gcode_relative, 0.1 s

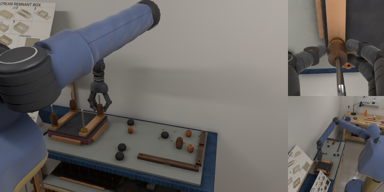R 793 -30 134, -1 2 -100, 9 100 2, 37, tips 0 -30 176, 15 28 178, -15 30 178. Base. Camera -352 -666 801, 87 27 -41, 30 -95 1

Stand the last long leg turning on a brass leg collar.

G91 G1 X0.0 Y0.0 Z0.0 A0.0 B0.0 C0.0 S45.8
